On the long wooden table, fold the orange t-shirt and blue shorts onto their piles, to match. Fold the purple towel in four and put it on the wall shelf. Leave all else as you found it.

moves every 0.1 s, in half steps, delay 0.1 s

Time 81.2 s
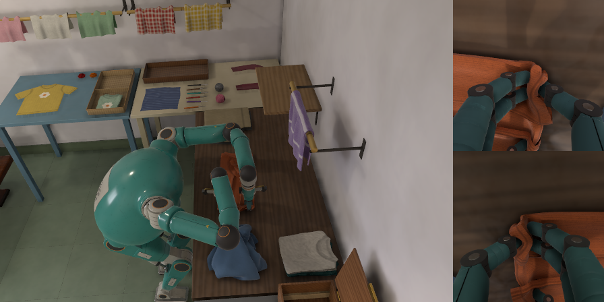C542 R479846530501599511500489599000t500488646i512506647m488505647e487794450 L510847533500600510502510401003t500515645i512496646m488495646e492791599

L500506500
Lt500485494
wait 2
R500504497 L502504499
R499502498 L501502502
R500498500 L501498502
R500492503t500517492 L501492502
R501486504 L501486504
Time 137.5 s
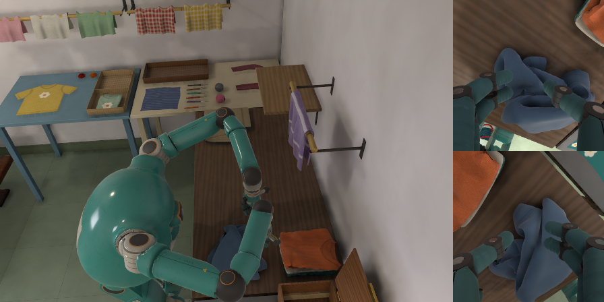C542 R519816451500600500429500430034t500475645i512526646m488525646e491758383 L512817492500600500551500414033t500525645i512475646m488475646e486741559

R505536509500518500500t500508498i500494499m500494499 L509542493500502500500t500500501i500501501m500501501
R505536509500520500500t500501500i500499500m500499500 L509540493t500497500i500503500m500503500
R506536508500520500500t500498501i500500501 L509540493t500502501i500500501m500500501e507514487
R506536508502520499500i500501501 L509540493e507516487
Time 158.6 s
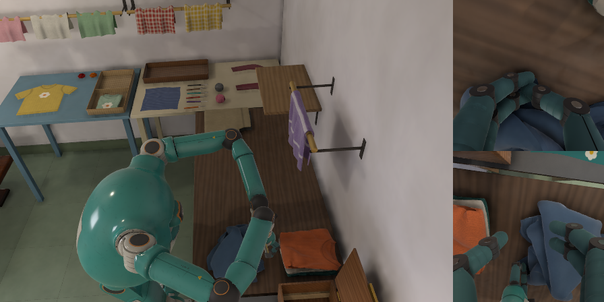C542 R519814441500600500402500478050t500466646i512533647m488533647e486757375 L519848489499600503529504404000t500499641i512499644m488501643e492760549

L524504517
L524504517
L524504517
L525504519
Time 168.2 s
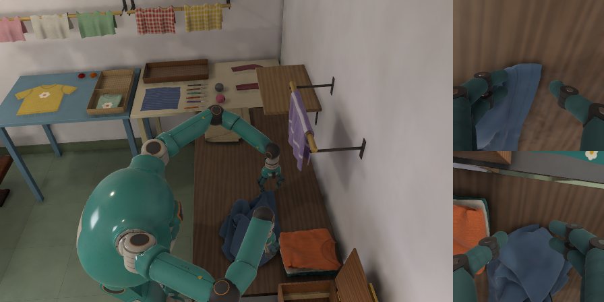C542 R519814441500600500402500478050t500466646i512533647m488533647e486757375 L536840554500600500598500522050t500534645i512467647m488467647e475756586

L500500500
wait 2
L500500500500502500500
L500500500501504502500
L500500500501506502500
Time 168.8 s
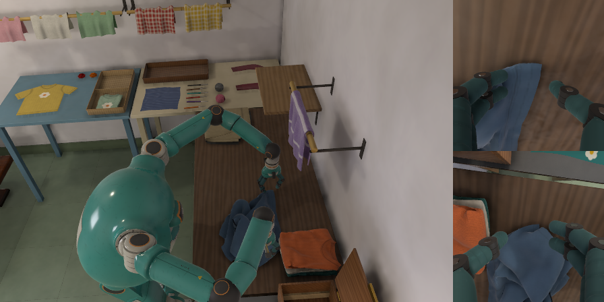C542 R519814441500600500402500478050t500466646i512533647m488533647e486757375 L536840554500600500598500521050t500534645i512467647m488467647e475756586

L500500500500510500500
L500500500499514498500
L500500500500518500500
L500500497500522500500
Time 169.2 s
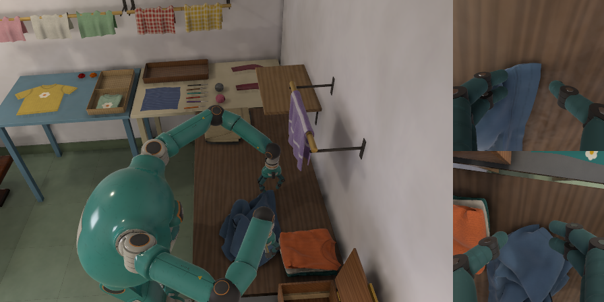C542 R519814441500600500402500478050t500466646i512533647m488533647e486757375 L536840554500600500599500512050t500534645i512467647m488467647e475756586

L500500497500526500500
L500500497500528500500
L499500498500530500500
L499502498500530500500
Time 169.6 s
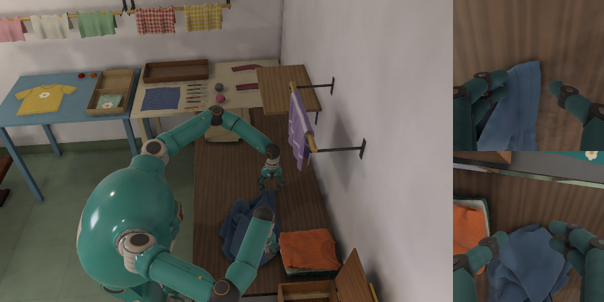C542 R519814441500600500402500478050t500466646i512533647m488533647e486757375 L536840553499600500600501493050t500534645i512467647m488467647e475756586

L499502498500530500500
L500502497500530500500
L500502497500530500500
L500500497500530500500
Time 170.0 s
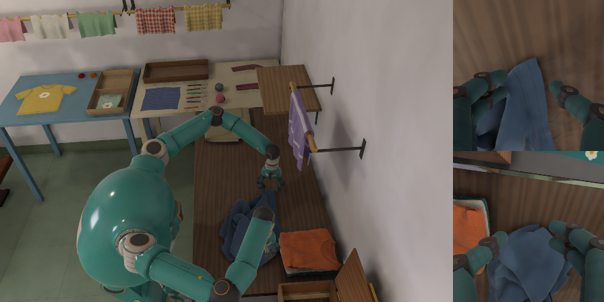C542 R519814441500600500402500478050t500466646i512533647m488533647e486757375 L536840553499600501595501470050t500534645i512467647m488467647e475757586

L499500496500530500500
L499500496500530500500
L499502498500530500500
L499502498499530498500
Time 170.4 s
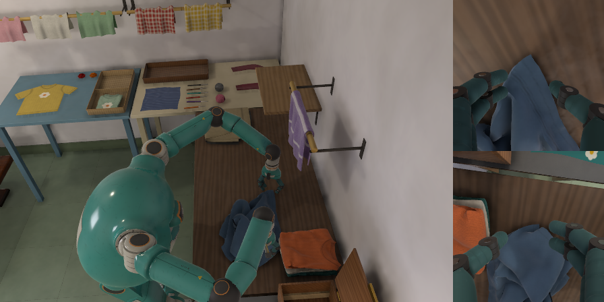C542 R519814441500600500402500478050t500466646i512533647m488533647e486757375 L536840552499600501586501449050t500534645i512467647m488467647e475758586

L500502497499530498500e502496499
L500500497500530500500
R500500500 L500500497500530500500
L500500497500530500500
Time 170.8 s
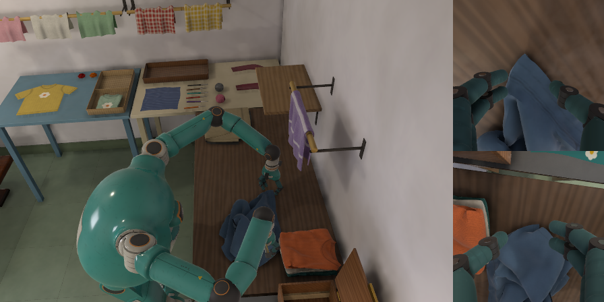C542 R519814441500600500402500478050t500466646i512533647m488533647e487757375 L535841552500600500572500431050t500534645i512467647m488467647e475757586

L500502497500530500500
L499502496500530500500
L499502496502530499500
L499504496502532499500
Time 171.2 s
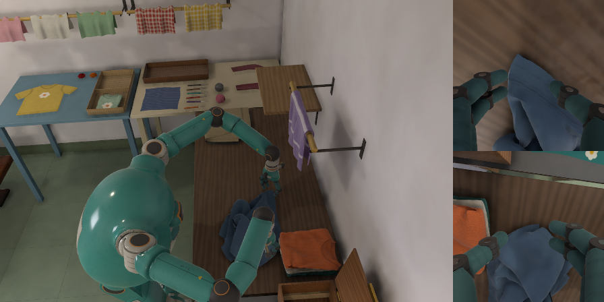C542 R519814441500600500402500478050t500466646i512533647m488533647e487757375 L535841551500600500555500416050t500534645i512467647m488467647e475758586

L499504496501532502500
L499504496501530502500
L501506494502530499500
L499508496502530499500
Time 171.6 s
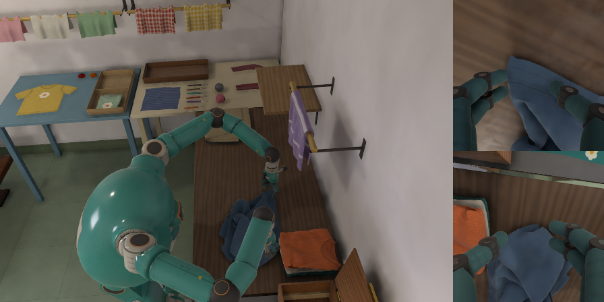C542 R519814441500600500402500478050t500466646i512533647m488533647e487757375 L535842550500600502534502406050t500534645i512467647m488467647e476759585

L499508496501530502500
L500508497501528502500
L500510497501524502500
L500512500502516499500
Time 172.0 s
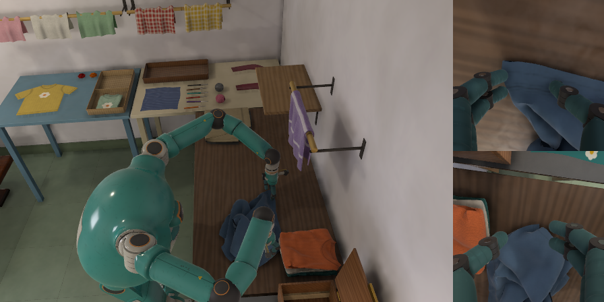C542 R519814441500600500402500478050t500466646i512533647m488533647e487757375 L535844549500600503513503401050t500534645i512467647m488467647e477760585

L500512500
L498512501500500500500
L500512500
L500510500
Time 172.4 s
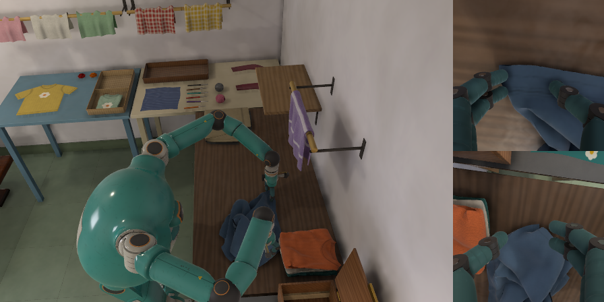C542 R519814441500600500402500478050t500466646i512533647m488533647e487757375 L535846549500600503508503400050t500534645i512467647m488467647e477762584

hold
L500502500
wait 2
L500504500
hold
L500506500
Lt500500501
hold
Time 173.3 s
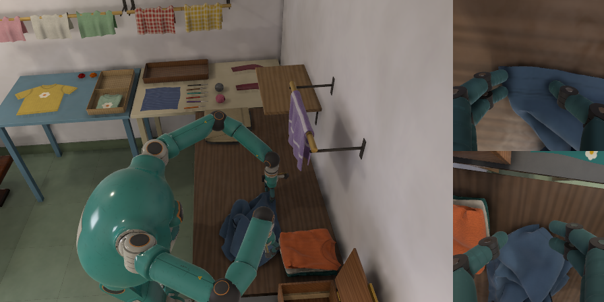C542 R519814441500600500402500478050t500466646i512533647m488533647e487757375 L535847549500600503508503400049t500533646i512467647m488467647e477762584

Lt500501501
L501508502
Lm500501499
hold
L498506501
Lt500502500
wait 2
L500506500t500496500i500505500m500504500
L500506497m500504501
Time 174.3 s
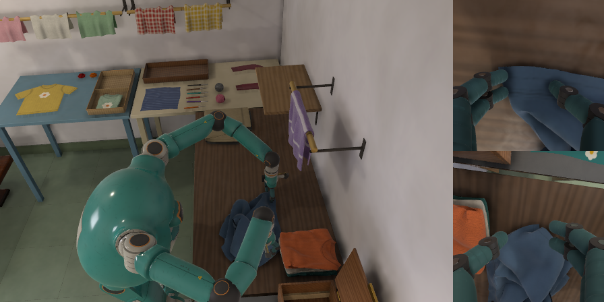C542 R519814441500600500402500478050t500466646i512533647m488533647e487757375 L535847549500600502508502400048t500533645i512468646m488468646e477762584

L500506497t500496500i500505500m500504501
L500506497t500496500i500505500m500504500
L500506497t500496500i500505500m500505500
L500508497t500496500i500505500m500505500
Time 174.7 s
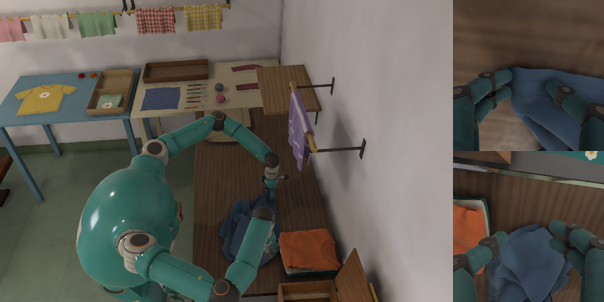C542 R519814441500600500402500478050t500466646i512533647m488533647e487757375 L535847548500600502508502400039t500529645i512474646m488473647e477762584

L500508497t500496500i500505500m500505500
L499506498t500496501i500505500m500505500
L499506498t500496501i500505500m500505500
L499508498t500496500i500505500m500505500
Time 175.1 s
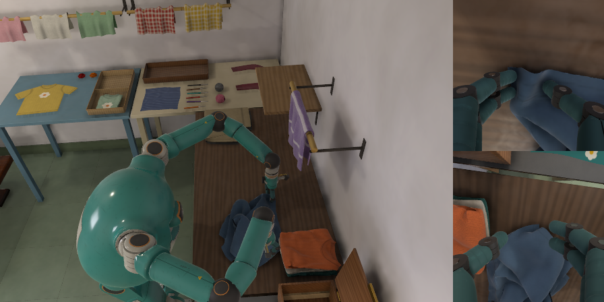C542 R519814441500600500402500478050t500466646i512533647m488533647e487757375 L535847547501600502508502400029t500525645i512479646m488478647e478762583

L499508498t500495500i500505500m500505500
L499508498t500495500i500505500m500505500
L499508498i500505500m500506500
L500508500t500496500i500505500m500506500
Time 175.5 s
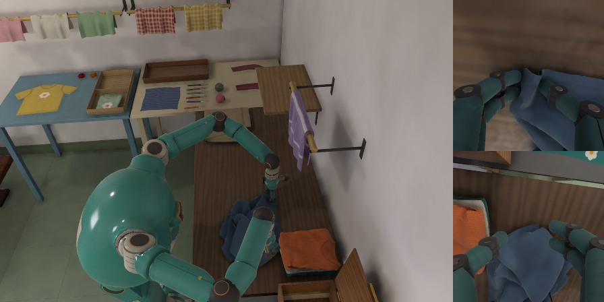C542 R519814441500600500402500478050t500466646i512533647m488533647e487757375 L536847546501600502508502400019t500520645i512485647m488483647e478762583

L500508500t500496500i500505500m500506500
L499508498t500496500i500505500m500506499
L500506497t500496500i500505500m500506499
L500508497t500496500i500505500m500506499
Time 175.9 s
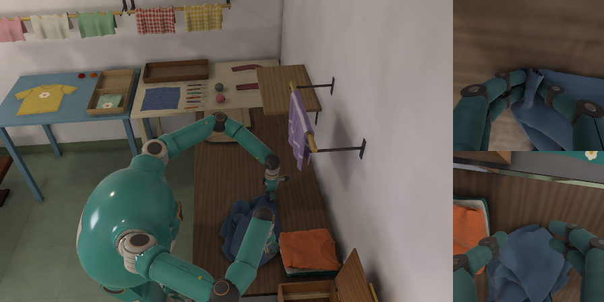C542 R519814441500600500402500478050t500466646i512533647m488533647e487757375 L536847545501600502508502400011t500517645i512490647m488489647e478762583

L499508498t500496500i500505500m500505500
Lt500496500i500505500m500505500
Lt500501500i500505500m500506500
Li500506499m500507499
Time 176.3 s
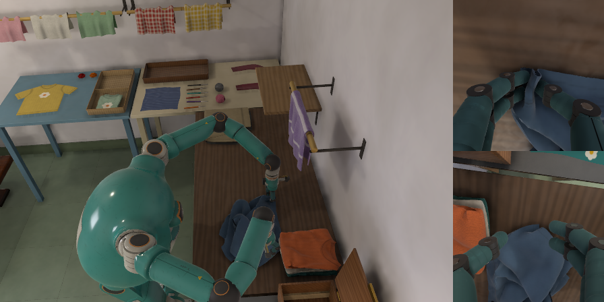C542 R519814441500600500402500478050t500466646i512533647m488533647e487757375 L536847544501600503508503400005t500515646i512494647m488492648e479762582

L498508501t500499500i500502499m500503499
Lt500490497i500506497m500507496
Lt500482493i500512494m500513493
Lt500478489i500516491m500517490
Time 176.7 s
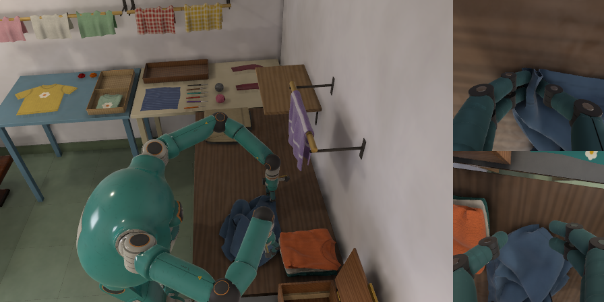C542 R519814441500600500402500478050t500466646i512533647m488533647e487757375 L536847545501600503508503400002t500515645i512496647m488495647e479762582

L498506501m500517491
Lt500479490
hold
L498502501
L497498502499500498500
L497486505499500496500
L495472507499500493500
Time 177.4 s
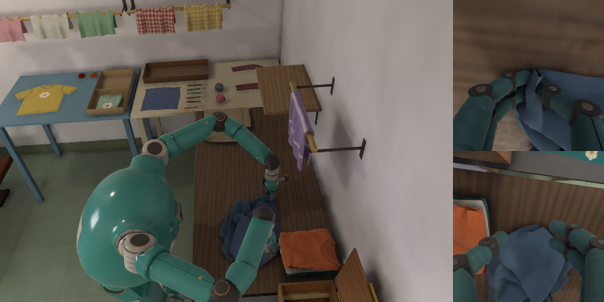C542 R519814441500600500402500478050t500466646i512533647m488533647e487757375 L535846545502600502508502400001t500514645i512496646m488495646e478762584

L494458505499500488500
L494452505499500486500m500516492
L492448506498500484500
L492446506498500484500
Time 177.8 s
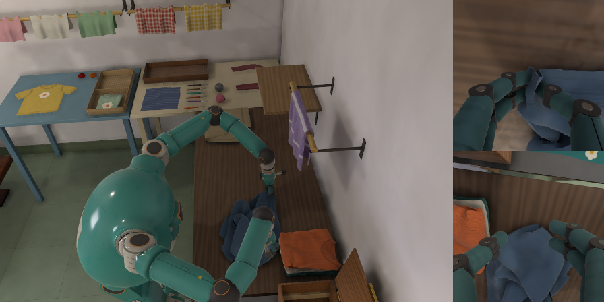C542 R519814441500600500402500478050t500466646i512533647m488533647e487757375 L534836546512599501508500400001t500514645i512496646m488495646e472756589

L492446506499500483500
L492448506501500482500
L492448503501500482500
L492448503501500482500e471472518
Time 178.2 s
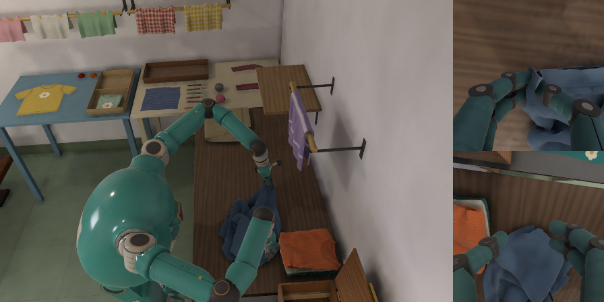C542 R519814441500600500402500478050t500466646i512533647m488533647e487757375 L533824547526597501508499400001t500514645i512496646m488496646e465750595

L491448505502500480500e468470520
L491448505501500479500
L491450505501500482500
L494448505501500482500
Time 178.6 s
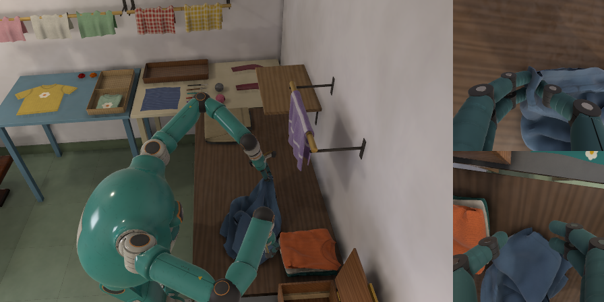C542 R519814441500600500402500478050t500466646i512533647m488533647e487757375 L531813548540592502508499400001t500514645i512496646m488496646e458745599

L494450505501500482500
L494456502500500484500
L496466501500500487500
L497478502501500492500
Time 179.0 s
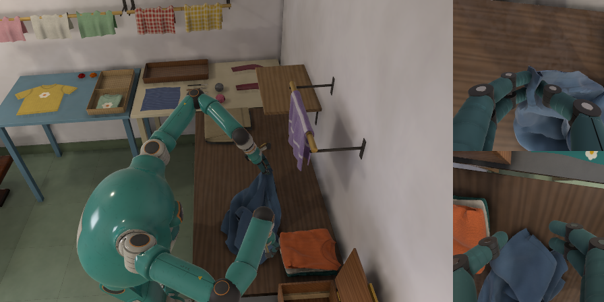C542 R519814441500600500402500478050t500466646i512533647m488533647e487757375 L530804548551586503508498400001t500514645i512496646m488496646e452743602

L498488501499500496500
hold
hold
L500500500
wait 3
B500502500
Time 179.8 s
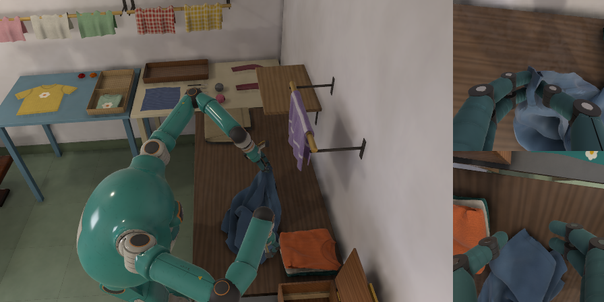C542 R519814441500600500402500478050t500466646i512533647m488533647e487757375 L530802549552585502508498400001t500514645i512496646m488496646e451743603

B499505500
B497510500
B496515500
B496519500
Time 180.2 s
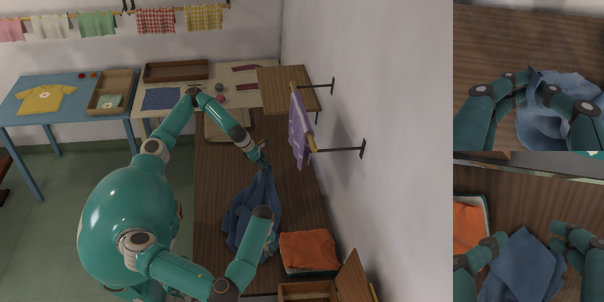C542 R518814445500600500402500478050t500466646i512533647m488533647e485757379 L529802552552585502508498400001t500514645i512496646m488496646e450743606

B495522500
B494525500
B493528500
B492531500
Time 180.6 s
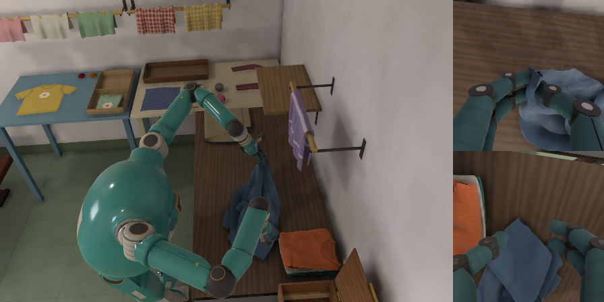C542 R515814456500600500402500478050t500466646i512533647m488533647e483757390 L526802563552585502508498400001t500514645i512496646m488496646e447743617

B492534500
B492535500
B491536500
B491538500
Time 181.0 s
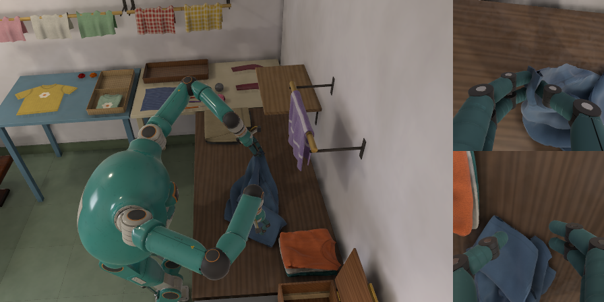C542 R511814471500600500402500478050t500466646i512533647m488533647e478757405 L522802578552585502508498400001t500514645i512496646m488496646e443743632

B491539499
B491538499
B491537500
B491536500
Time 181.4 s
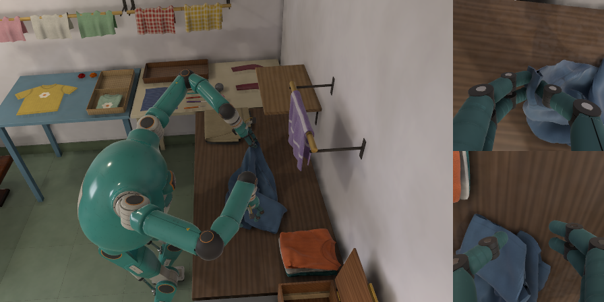C542 R506814487500600500402500478050t500466646i512533647m488533647e473757421 L517802594552585502508498400001t500514645i512496646m488496646e438743648

B492534500
B492533500
B493531500
B493528500
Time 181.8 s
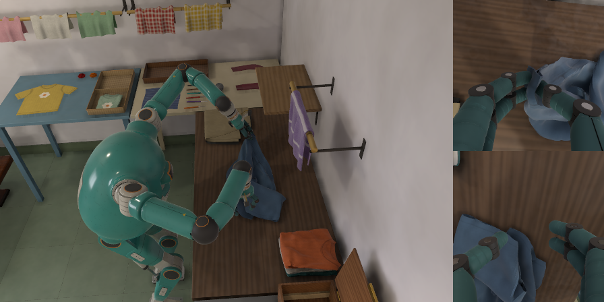C542 R502814501500600500402500478050t500466646i512533647m488533647e469757435 L513802609552585502508498400001t500514645i512496646m488496646e434743663

B494524500
B495520500
B496516500
B497513500
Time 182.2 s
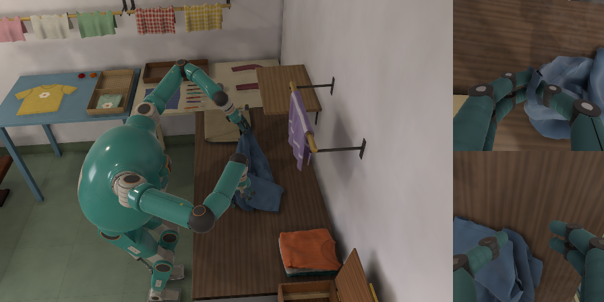C542 R499814510500600500402500478050t500466646i512533647m488533647e467757444 L510802618552585502507498400001t500514645i512496646m488496646e432743672

B498509500
B499504500
hold
hold
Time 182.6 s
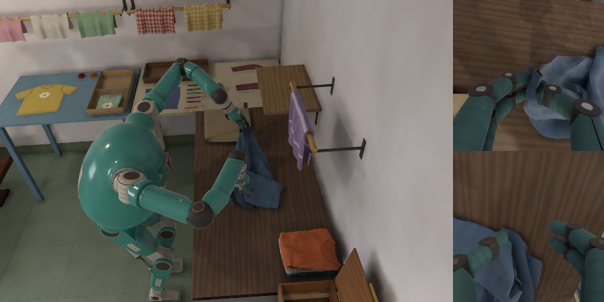C542 R499814513500600500402500478050t500466646i512533647m488533647e466757447 L510802620552585502508498400001t500514645i512496646m488496646e431743674

hold
hold
hold
hold
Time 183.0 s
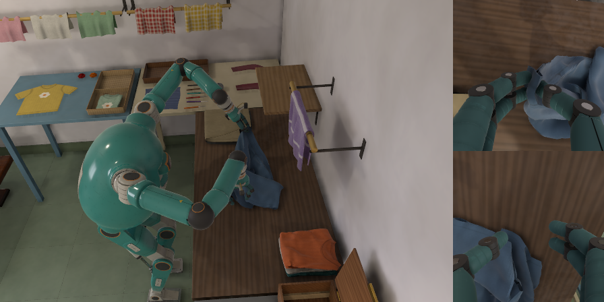C542 R499814513500600500402500478050t500466646i512533647m488533647e466757447 L510802620552585502508498400001t500514645i512496646m488496646e431743674

hold
L499494498
L498486494500500497500
L497476490501500494500
L495464484501500492500
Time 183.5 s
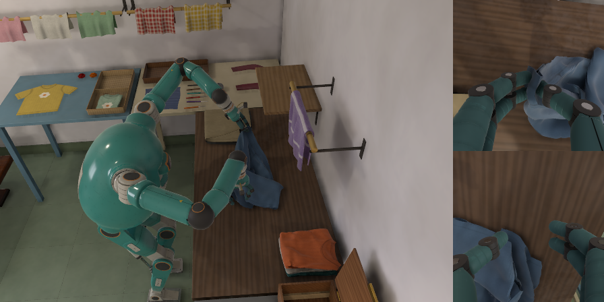C542 R499814513500600500402500478050t500466646i512533647m488533647e466757447 L509799619554584502508498400001t500514645i512496646m488496646e431742674

L493450478501500489500
L492440473500500487500
L492434471500500484500
L491430469500500484500
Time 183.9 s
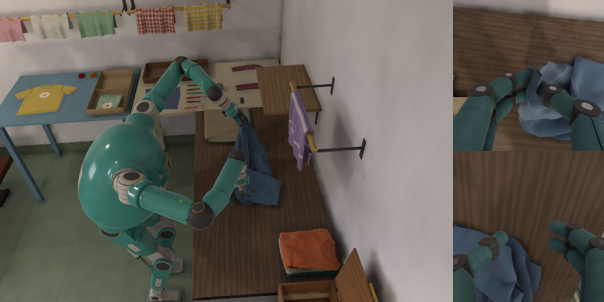C542 R499814513500600500402500478050t500466646i512533647m488533647e466757447 L508789614561579503507498400001t500514645i512496646m488496646e430740673

L490428467502500483500
L490428467501500482500e505476486
L490428467499500483500e503472485
L493428468500500484500e506472482
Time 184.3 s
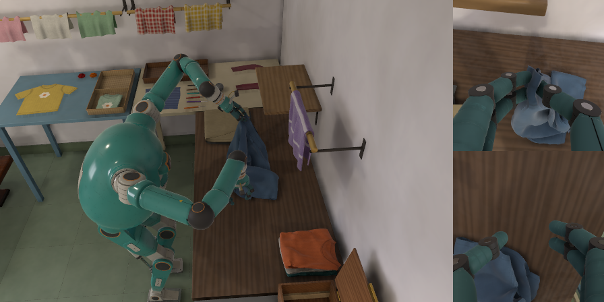C542 R499814513500600500402500478050t500466646i512533647m488533647e466757447 L506771606572570503507497400001t500514645i512496646m488496646e431734670

L493430468500500484500
L491428469500500484500
L491426469500500484500
L491428469500500484500
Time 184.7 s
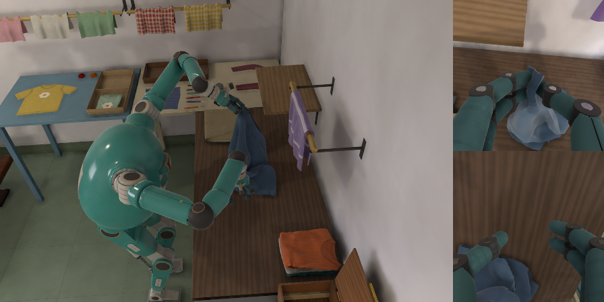C542 R499814513500600500402500478050t500466646i512533647m488533647e466757447 L505757600578562504507497400001t500514645i512496646m488496646e433730667

L493430468500500484500
L493428468500500484500e509468473
L490428467500500484500e506466472
L490428467502500483500e508468471
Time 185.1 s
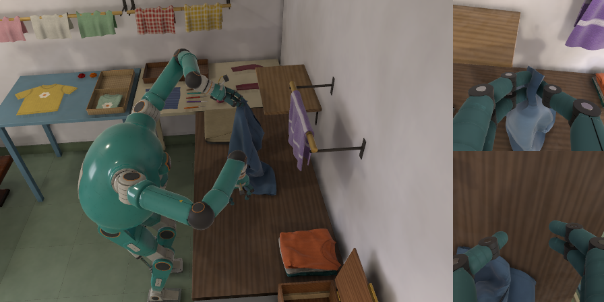C542 R499814513500600500402500478050t500466646i512533647m488533647e466757447 L503742593585553504507497400001t500514645i512496646m488496646e435724662

L491430469500500484500e508472471
L493428468500500484500e507470467
L492432471500500484500e504472469
L492436473502500486500
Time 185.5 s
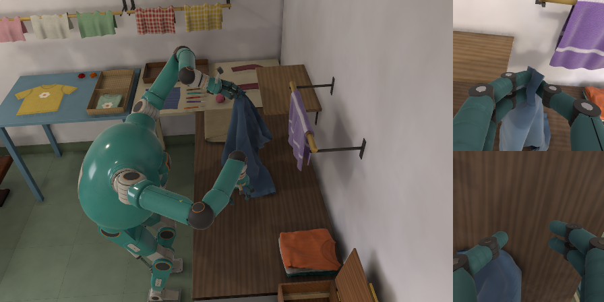C542 R499814513500600500402500478050t500466646i512533647m488533647e466757447 L502725586591541505506497400001t500514645i512496646m488496646e437716654

L494446477500500487500
L495458481500500490500
L496474488501500494500
L497482492
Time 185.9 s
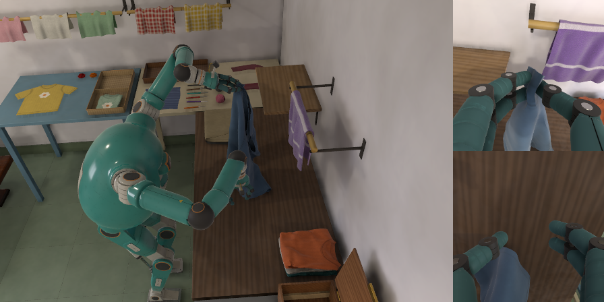C542 R499814513500600500402500478050t500466646i512533647m488533647e466757447 L501715581594535505506497400001t500514645i512496646m488496646e437713650

L500490497500500497500
L500496500
hold
hold
